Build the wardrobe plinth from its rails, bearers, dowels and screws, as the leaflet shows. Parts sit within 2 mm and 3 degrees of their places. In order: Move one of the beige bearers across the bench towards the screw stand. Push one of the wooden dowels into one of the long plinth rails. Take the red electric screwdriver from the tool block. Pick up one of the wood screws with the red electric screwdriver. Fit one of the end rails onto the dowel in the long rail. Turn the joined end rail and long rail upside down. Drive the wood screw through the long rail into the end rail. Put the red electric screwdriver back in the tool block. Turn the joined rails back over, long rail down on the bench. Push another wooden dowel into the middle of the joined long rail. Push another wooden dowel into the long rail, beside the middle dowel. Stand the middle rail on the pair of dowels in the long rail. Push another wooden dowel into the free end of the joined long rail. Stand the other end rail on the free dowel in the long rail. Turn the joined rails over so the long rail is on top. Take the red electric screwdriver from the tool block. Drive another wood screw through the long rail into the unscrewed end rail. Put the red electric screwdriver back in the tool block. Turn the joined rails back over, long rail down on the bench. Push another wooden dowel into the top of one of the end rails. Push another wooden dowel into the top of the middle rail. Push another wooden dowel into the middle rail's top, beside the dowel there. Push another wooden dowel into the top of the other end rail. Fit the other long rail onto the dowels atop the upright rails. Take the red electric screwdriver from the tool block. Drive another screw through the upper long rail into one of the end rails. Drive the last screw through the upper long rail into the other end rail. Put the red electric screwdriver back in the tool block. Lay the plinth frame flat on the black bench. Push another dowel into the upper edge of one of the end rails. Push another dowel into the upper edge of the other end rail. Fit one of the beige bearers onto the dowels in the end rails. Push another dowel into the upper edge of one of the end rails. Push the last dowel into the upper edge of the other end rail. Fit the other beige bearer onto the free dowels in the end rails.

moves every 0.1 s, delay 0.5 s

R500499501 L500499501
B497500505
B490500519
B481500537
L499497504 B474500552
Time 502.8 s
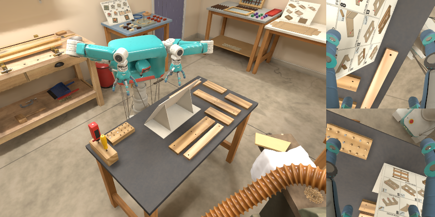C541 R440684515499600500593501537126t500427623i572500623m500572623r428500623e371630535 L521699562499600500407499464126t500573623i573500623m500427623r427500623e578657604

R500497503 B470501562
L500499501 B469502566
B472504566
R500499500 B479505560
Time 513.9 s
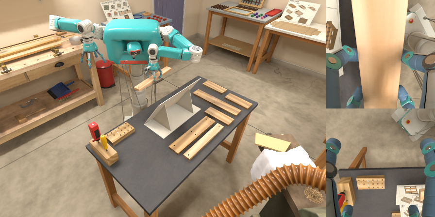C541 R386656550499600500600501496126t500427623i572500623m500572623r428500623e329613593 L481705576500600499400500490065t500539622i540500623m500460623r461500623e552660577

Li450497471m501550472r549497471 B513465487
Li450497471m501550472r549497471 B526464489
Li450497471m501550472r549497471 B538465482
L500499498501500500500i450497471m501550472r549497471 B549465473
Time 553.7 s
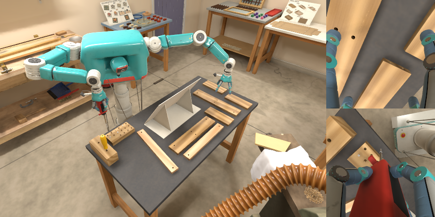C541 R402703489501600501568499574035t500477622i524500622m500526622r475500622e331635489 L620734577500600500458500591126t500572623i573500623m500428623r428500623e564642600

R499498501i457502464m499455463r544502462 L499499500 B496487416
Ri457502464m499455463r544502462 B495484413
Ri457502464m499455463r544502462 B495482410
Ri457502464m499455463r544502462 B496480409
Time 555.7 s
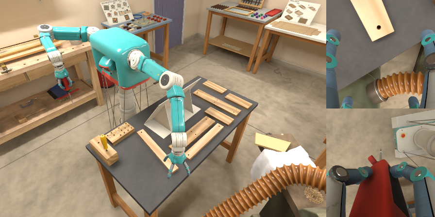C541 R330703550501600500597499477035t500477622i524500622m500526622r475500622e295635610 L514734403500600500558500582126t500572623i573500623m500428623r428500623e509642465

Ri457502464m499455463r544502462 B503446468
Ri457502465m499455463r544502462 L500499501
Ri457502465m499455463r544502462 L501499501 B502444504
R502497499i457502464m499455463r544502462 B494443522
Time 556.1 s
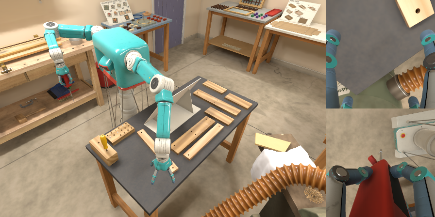C541 R329703560501600500594499467035t500477622i524500622m500526622r475500622e301635625 L496734395500600500566500575126t500572624i573500623m500428623r428500623e495642456

Ri457502464m499455463r544502462 L509498502 B482446511
Ri457502465m499455463r544502462 B472449508
Ri457502465m499455463r544502462 B464450520
Ri457502465m499455463r544502462 L501499500 B456451529
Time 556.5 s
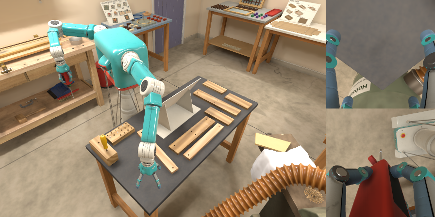C541 R326703566501600500592499461035t500477622i524500622m500526622r475500622e304635634 L482734390500600500571500570126t500572624i573500623m500428623r428500623e486642450

R503497500i457502464m499455463r544502462 L503499501 B449453537
Ri457502465m499455463r544502462 B443456542
Ri457502465m499455463r544502462 L501498502 B439459546
R499499499i457502465m499455463r544502462 B435461553
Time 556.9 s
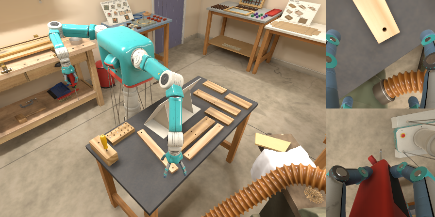C541 R342703562501600500597499475035t500477622i524500622m500526622r475500622e309635625 L522734411500600500560500580126t500572624i573500623m500428623r428500623e517642472

Ri457502465m499455463r544502462 L502498501 B434463556
Ri457502465m499455463r544502462 B433467554
Ri457502465m499455463r544502462 B434471553
R500498499i457502465m499455463r544502462 L499499499500499500500 B436473553
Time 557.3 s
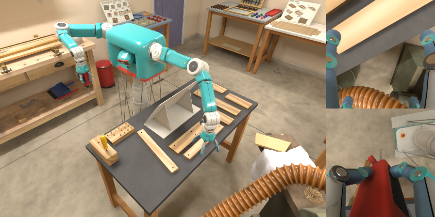C541 R368703565501600500600499494035t500477622i524500622m500526622r475500622e324635621 L574734452500600500544500590126t500572624i573500623m500428623r428500623e556642510

Ri457502465m499455463r544502462 L500499500 B440476548
Ri457502465m499455463r544502462 B444479541
Ri457502465m499455463r544502462 B451481534
Ri457502465m499455463r544502462 B458483525
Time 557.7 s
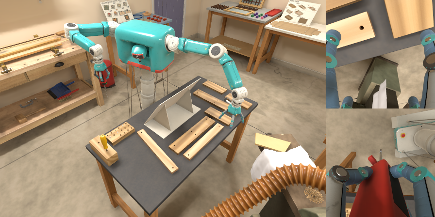C541 R396703574501600500599499516035t500477622i524500622m500526622r475500622e341635619 L622734508500600500523500597126t500572624i573500623m500428623r428500623e592642561

Ri457502465m499455463r544502462 L499499498 B466484514
R499499500i457502465m499455463r544502462 L499499497 B476485503
Ri457503465m499455463r544502462 B487486492
Ri457503464m499455462r544502461
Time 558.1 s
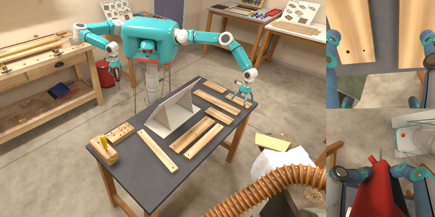C541 R418702585501600500594499533035t500477622i524500622m500526622r475500622e356635618 L652734560500600499504501600126t500572624i573500623m500428623r428500623e613642607

Ri457503464m499455462r544502461
Ri457503464m499455462r544502461 L500499501500501500500
Ri457503465m499455463r544502462 L502498504
Ri457503464m499455462r544502461 L501498503500500500500
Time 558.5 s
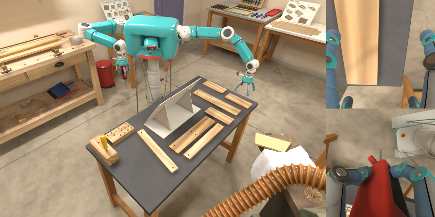C541 R425702591501600500592499538035t500477622i524500622m500526622r475500622e360635621 L660734579500600499499501600126t500572624i573500623m500428623r428500623e618642623

Ri457503464m499455462r544502461
Ri457503464m499455462r544502461
Ri457503464m499455462r544502461
Ri457503464m499455462r544502461
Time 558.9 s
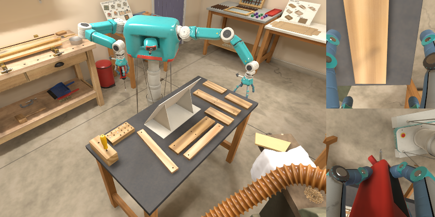C541 R424703592501600500593499537035t500477622i524500622m500526622r475500622e360635623 L658734576500600500502500600126t500572624i573500623m500428623r428500623e617642621

Ri457503464m499455462r544502461 B500500500
Ri457503464m499455462r544502461 L499499494
Ri457503464m499455462r544502461 L497500486
Ri457503464m499455462r544502461 L496499484
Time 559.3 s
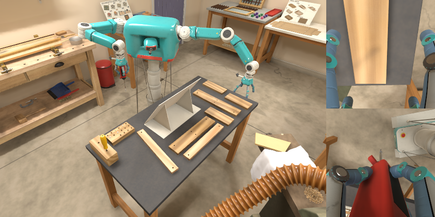C541 R423703591501600501593499537035t500477622i524500622m500526622r475500622e360635623 L658734575500600500501500600126t500572624i573500623m500428623r428500623e617642621

Ri457503464m499455462r544502461 L497498486
Ri457503464m499455462r544502461 L497499489
Ri457503464m499455462r544502461
Ri457503464m499455462r544502461
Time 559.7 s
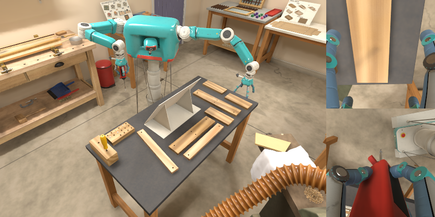C541 R423703591501600501593499536035t500477622i524500622m500526622r475500622e360635623 L657734573500600500501500600126t500572624i573500623m500428623r428500623e617642620

Ri457503464m499455462r544502461
Ri457503464m499455462r544502461
Ri457503464m499455462r544502461
Ri457503464m499455462r544502461 L501503500
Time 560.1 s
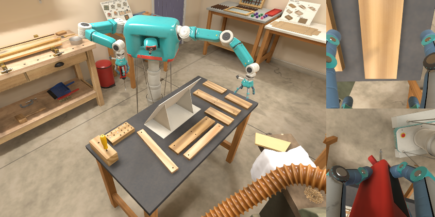C541 R423703591501600501593499536035t500477622i524500622m500526622r475500622e360635623 L656734567500600500501500600126t500572624i573500623m500428623r428500623e616646616

Ri457503464m499455462r544502461 L502514500
Ri457503464m499455462r544502461 L502525499
Ri457503464m499455462r544503461 L503535498
Rt500530480i457503464m499455462r544503461 L503538499
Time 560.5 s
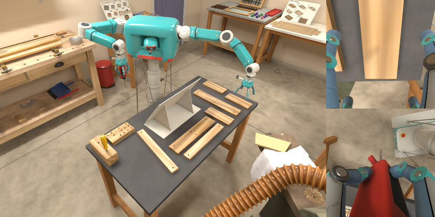C541 R423703591501600501593499537035t500477622i524500622m500526622r475500622e360635623 L656734567500600500502500600126t500572624i573500623m500428623r428500623e616646616

Ri457503464m499455462r544503461 L501533500
Ri457503464m499455462r544503461 L501523500
Ri457503464m499455462r544503461 L501510500
Ri457503464m499455462r544503461 L500502501
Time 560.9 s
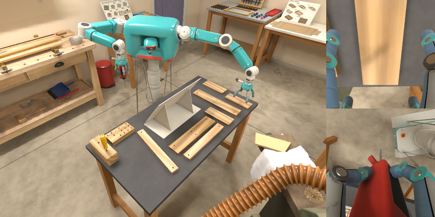C541 R423703592501600501593499537035t500477622i524500622m500526622r475500622e360635623 L657744567500600500502500600126t500572624i573500623m500428623r428500623e614656613

Ri457503464m499455462r544503461
Ri457503464m499455462r544503461
Ri457503464m499455462r544503461
Ri457503464m499455462r544503461 Lt500499500i498500500m500501500r502500500
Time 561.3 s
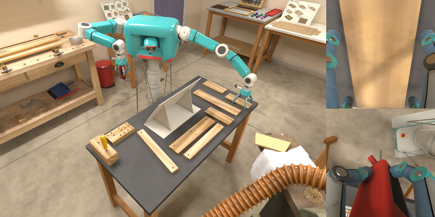C541 R423703592501600501593499537035t500477622i524500622m500526622r475500622e360635623 L657755566500600500502500600126t500572624i573500623m500428623r428500623e610667610

Ri457503464m499455462r544503461 Lt500495500i495500500m500505500r505500500
Ri457503464m499455462r544503461 Lr505500500
Ri457503464m499455462r544503461 L500500500i496500500m500504500r504500500
Ri457503464m499455462r544503461 Lt500497500i496500500m500503500r504500500
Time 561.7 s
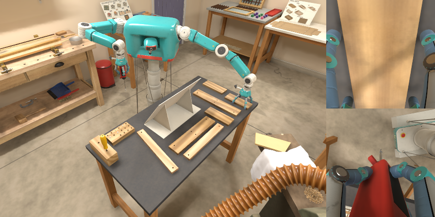C541 R423703592501600501593499536035t500477622i524500622m500526622r475500622e360635623 L657755566500600500502500600126t500572624i573500623m500428623r428500623e610668610

Ri457503464m499455462r544503461 L500501501i496500500m500504500r504500500
Ri457503465m499455462r544503461 Lt500497500i496500500r504500500
Ri457503465m499455462r544503461 Lt500497500i501500500m500498500r499500500
Ri457503465m499455462r544503461 L501500501m500498500
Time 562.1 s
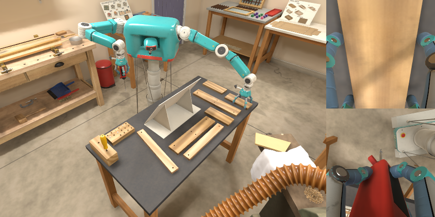C541 R423703592501600501593499536035t500477622i524500622m500526622r475500622e360635623 L657755566500600500502500600121t500567624i567500623m500433624r433500623e610669609

Rt500530481i457503465m499455462r544503461 Lt500490501i481500502m500519502r518500502
Ri457503465m499455462r544503461 L500500501t500474501i454500497m500545498r544500497
Ri457503465m499455462r544503461 L500500501t500458496i435500485m500564486r562500485
Ri457503465m499455462r544503461 Lt500457495i436500483m500562485r563500483
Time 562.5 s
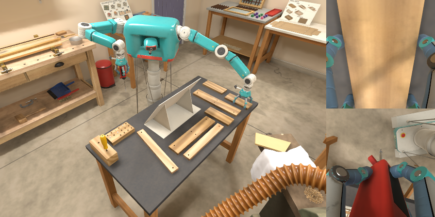C541 R423703592501600501593499537035t500477622i524500622m500526622r475500622e360635623 L657756566500600500502500600116t500565624i565500623m500435623r436500623e609669609

Ri457503465m499455462r544503461
Ri457503465m499455462r544503461 Li438500484
Ri457503465m499455462r544503461
R502493508i457503465m499455462r544503461 L500491501
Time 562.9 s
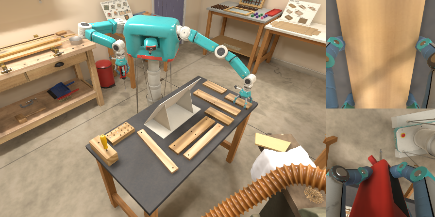C541 R423703591501600501593499537035t500477622i524500622m500526622r475500622e360635623 L658756566500600500502500600108t500561624i561500624m500439624r439500624e609670609

R505486519i457503465m499455462r544503461 L499478501
R507480528i457503465m499455462r544503461 L493472502
R507478532i457503465m498455462r545503461 L482475505
R507478532i457503465m498455462r545503461 L473480507500501500500
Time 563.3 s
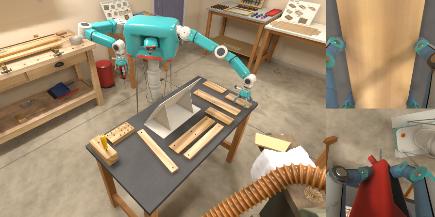C541 R423703592501600501593499537035t500477622i524500622m500526622r475500622e360635623 L658756566500600500502500600108t500561624i561500624m500439624r439500624e609670609

R507480528i457503465m498455462r544503461 L461488510
R506484522i457503465m498455462r545503461 L454495512
R503490512i457503465m498455462r545503461 L461497510
Ri457503465m498455462r545503461 L473498507
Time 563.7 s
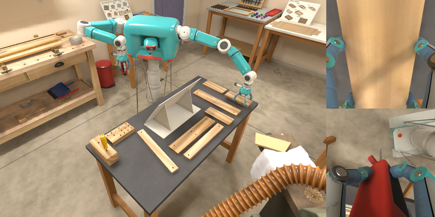C541 R426696602501600500593499537035t500477622i524500622m500526622r475500622e358631625 L654748567500600500502500600108t500561624i561500624m500439624r439500624e614655613

Ri457503465m498455462r545503461 L487499504
Ri457503465m498455462r545503461
Ri457503465m498455462r545503461
Ri457503465m498455462r545503461 L499498501i438501484m501561485r562501483
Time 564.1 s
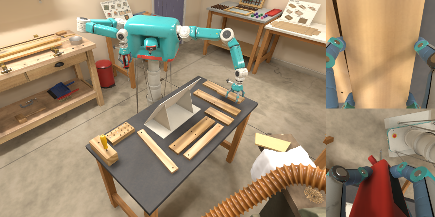C541 R428690611501600500593499536035t500477622i524500622m500526622r475500622e358627627 L637745572500600499502501600108t500561624i561500624m500439624r439500624e617641620

R500498501i457503465m498455462r545503461 Li438501484m501561485r562501483
R500497501i457503465m498455462r545503461 Li438501484m501561485r562501483
R500493501i457503465m498455462r545503461e499498500 L501493500i438501484m501561485r562502483e500496501
R500485501i457503465m498455462r545503461e499496499 L501486501i438501484m501561485r562502483e501489502
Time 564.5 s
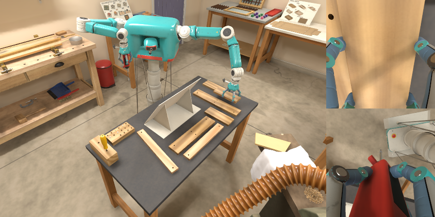C541 R428690611501600500593499537035t500477622i524500622m500526622r475500622e358627627 L633745573500600500502500600108t500561624i561500624m500439624r439500624e617640620

R500478501i457503465m498455462r545503461e498492499 L500479501i438501484m501561485r562502483e502483503
R500474501i457503465m498455462r545503461e499488499 L499474501i438502484m501561485r562502483e502479504
R500471501i457503465m498455462r545503461e499485499 L500471501i438502484m501561485r562502483e501477504
R501472501i457503465m498455462r545503461e499484500 L501472501i438502484m501561485r562502483e501477504
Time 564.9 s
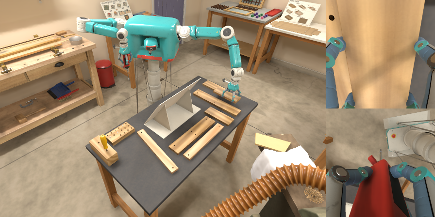C541 R428690611501600500593499537035t500477622i524500622m500526622r475500622e358627627 L633745573500600500502500600108t500561624i561500624m500439624r439500624e617640620

R500478502i457503465m498455462r545503461e500486499 L500478501i438502484m501561485r562502483e501481502
R500479501i457503465m498455462r545503461e500486499 L499479501i438502484m501561485r562502483e501482502
R500477501i457503465m498455462r545503461e500486499 L500478501i438502484m501561485r562502483e501481502
R500477501i457503465m498455462r545503461e500487499 L500478501i438502484m501561485r562502483e501481502
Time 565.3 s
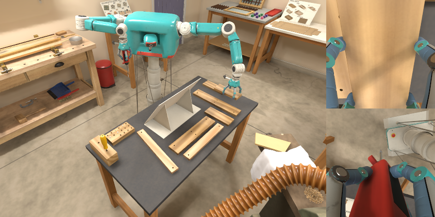C541 R428679611501600500593499537035t500477622i524500622m500526622r475500622e358621626 L633734572500600500502500600108t500561624i561500624m500439624r439500624e617630622

R500482501i457503465m498455462r545503461e500489499 L500482501i438502484m501561485r562502483e501484500
R500489501i457503465m498455462r545503461e500495498 L500489501i438502484m501561485r562502483e500490499
Ri457503465m498455462r545503461e500502499 Li438502484m501561485r562503483e501498500
Ri457503465m498455462r545503461 Li438502484m501561485r562503483
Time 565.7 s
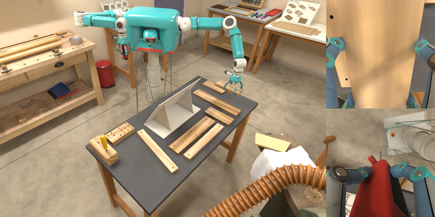C541 R428671611501600500593499537035t500477622i524500622m500526622r475500622e357617626 L633726572500600500502500600108t500561624i561500624m500439624r439500624e618624623

Ri457503465m498455462r545503461 Li438502484m501561485r562503483
R501496501500500500500i457503465m498455462r545503461 Li438503484m501561485r562503483
Ri457503465m498455462r545503461 Li438503484m501561485r562503483
Ri457503465m498455462r545503461 Li438503484m502561485r562503483 B502500504
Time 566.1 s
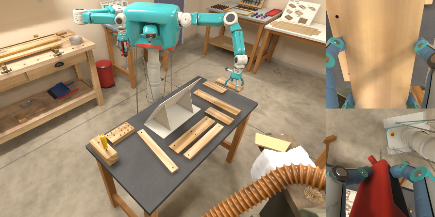C541 R428665611501600500593499536035t500477622i524500622m500526622r475500622e357612625 L633720572500600500503500600108t500561624i561500624m500439624r439500624e618617623

Ri457503465m498455462r545503461 Li438503484m502561485r562503483 B509500514
Ri457503464m498455461r545503460 Li438503484m502561485r562503483 B519501530
Ri457503464m498455461r545503460 L501499500i438503484m502561486r562503483 B529502546
Ri457503464m498455461r545503460 L501499500501499500500i438503484m502561486r562503483 B536502559
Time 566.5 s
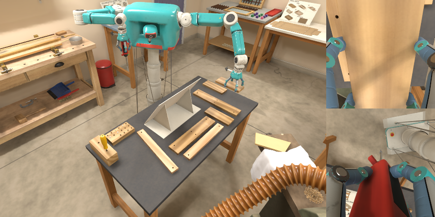C541 R428665611501600500593499536035t500477622i524500622m500526622r475500622e357613625 L633720573500600500503500600108t500561624i561500624m500439624r439500624e618617624

R501499498i457503464m498455461r545503460 L501499501i438503484m502561486r562503483 B542503568
R500498500i457503464m498455461r545503460 Li438503484m502561485r562503483 B545505572
Ri457503464m498455461r545503460 Li438503484m502561486r562503483 B547507568
Ri457503464m498455461r545503460 L501499499i438503484m502561486r562503483 B544508558
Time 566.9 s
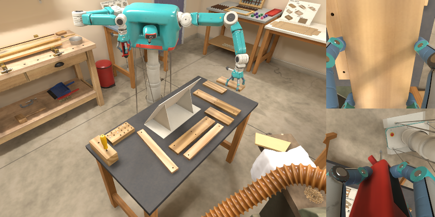C541 R430665603501600500591499541035t500477622i524500622m500526622r475500622e358613617 L637720576500600499497501600108t500561624i561500624m500439624r439500624e619617625

Ri457503464m498455461r545503460 Li438503484m502560486r562504483 B540509545
Ri457503464m498455461r545503460 L499497501i438503484m502560486r562504483 B533511529
Ri457503464m498455461r545503460 L499497500i438503484m502560486r562504483 B524512513
R498497503i457503464m498455461r545503460 L499498500i438503484m502560486r562504483 B514514498
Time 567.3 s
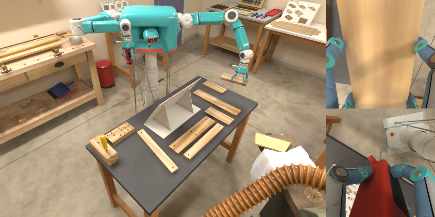C541 R445665573501600500578499562035t500477622i524500622m500526622r475500622e373613565 L652720597500600500472500596108t500561624i561500624m500439624r439500624e623617641

Ri457503464m498454461r545503460 Li438503484m502560486r562504483 B505515487
Ri457503464m498454461r545503460 Li438504484m502560486r562504483 B500515491
Ri457503464m498455461r545503460 L499497502i438504484m502560486r562504483 B499514512
R501498501i457503464m498455461r545503460 Li438504484m502560486r562504483 B499513530
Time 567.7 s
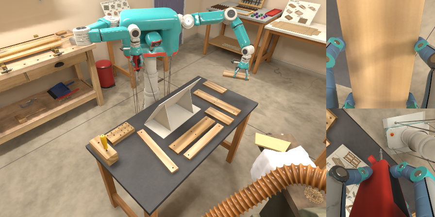C541 R458665553500600501567499574035t500477622i524500622m500526622r475500622e388613535 L658720611500600500457500590108t500561624i561500624m500439624r439500624e622617650

Ri457503464m498455461r545503460 L501499502i438504484m502560486r562504483 B499514542
R501498500i457503464m498455461r545503460 Li438504484m502560486r562504483 B500515551
Ri457503464m498455461r545503460 L500498502i438504484m502560486r562504483 B500516557
Ri457503464m498455461r545503460 L500498501i438504484m502560486r562504483 B500518559
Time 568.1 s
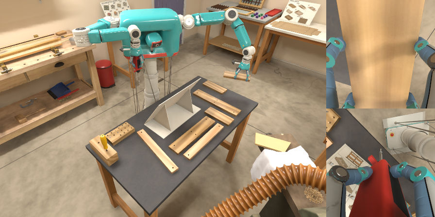C541 R457665553501600501568499574035t500477622i524500622m500526622r475500622e387613534 L658720608500600500457500591108t500561624i561500624m500439624r439500624e622617647

R501498500i457503464m498455461r545503460 Li438504484m502560486r562504483 B500520564
Ri457503464m498455461r545503460 Li438504484m502560486r562504483 B500522568
Ri457503464m498454461r545503460 Li438504484m502560486r562504483 B500525567
Ri457503464m498454461r545503460 L500498500i438504484m502560486r562504483 B500527570
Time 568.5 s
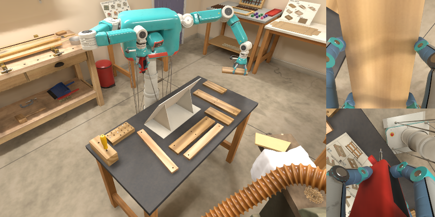C541 R469665550501600501556499583035t500477622i524500622m500526622r475500622e402613521 L659720635500600500444500583108t500561624i561500624m500439624r439500624e617617668

Ri457503464m498454461r545503460 Li438504484m502559486r562504483 B500529570
Ri457503464m498454461r545503460 Li438504484m502559486r562504483 B499532564
Ri457503464m498454461r545503460 Li438504484m502559487r562504484 B499534561
Ri457503464m498454461r545503460 Li438504484m502559487r562504484 B499537558
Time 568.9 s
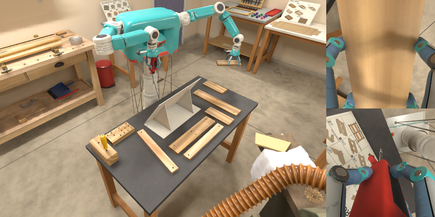C541 R486665548500600501536499593035t500477622i524500622m500526622r475500622e428613505 L652720673500600500427500569108t500561624i561500624m500439624r439500624e605617697

Ri457503464m498454461r545503460 Li438504484m502559487r562504484 B499539549
Ri457503464m498454461r545503460 Li438504484m502559487r562504484 B499542541
R499498500i457503464m498454461r545503460 Li438504484m502559487r562504484 B499543541
Ri457503464m498454461r545503460 Li438504484m502559487r562504484 B500544543
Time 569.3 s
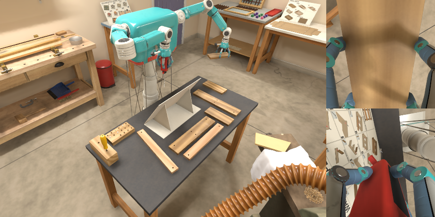C541 R505665550500600501512499599035t500477622i524500622m500525622r475500622e459613495 L636720712500600500413500549108t500561624i561500624m500439624r439500624e584617723

Ri457503464m498454461r545503460 L499498501i438504484m502559487r562505484 B501545541
Ri457503464m498454461r545503460 Li438504484m502559487r562505484 B502547533
Ri457503464m498454461r545503460 L501498499i438504484m502559487r562505484 B504548523
Ri457503465m498454461r545503460 Li438504484m502559487r562505484
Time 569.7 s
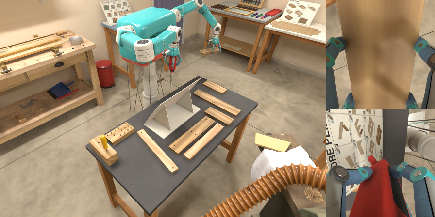C541 R515665553500600501499499600035t500477622i524500622m500525622r475500622e475613492 L624720731500600500407500537108t500561624i561500624m500439624r440500624e572617734

Ri457503465m498454461r545503460 L501498500i438504484m502559487r562505484
R499498499i457503464m498454461r545503460 L502498497i438504484m502559487r562505484
Ri457503464m498454461r545503460 Li438505484m502559487r562505484
Ri457503464m498454461r545503460 Li438505484m502559487r562505484
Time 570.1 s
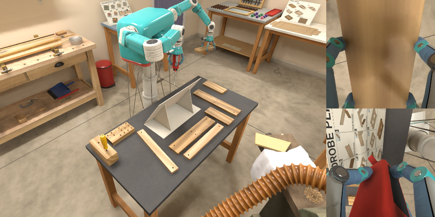C541 R522665558500600501488499599035t500477622i524500622m500525622r475500622e491613493 L610720747500600500404500527108t500561624i561500624m500439624r440500624e557618744

Ri457503465m498454461r545503460 Li438505484m502559487r562505484
Ri457503465m498454461r545503460 Li438505484m502558487r562505484
Ri457503464m498454461r545503460 Li438505484m503558487r562505484
Ri457503464m498454461r545503460 Li438505484m503558488r562505484
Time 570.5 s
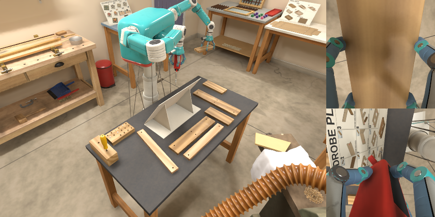C541 R521665556500600501490499600035t500477622i524500622m500525622r475500622e489613492 L614720743500600500404500529108t500561624i561500624m500439624r440500624e559618743

Ri457503465m498454461r545503460 Li438505484m503558488r562505484
Ri457503465m498454461r545503460 L500495500500503499500i438505484m503558488r562505484 B500500500
Ri457503465m498454461r545503460 L505489496499509497500i438505484m503558488r562505484
Ri457503465m498454461r545503460 L506481498499516494500i438505484m503558488r562505484
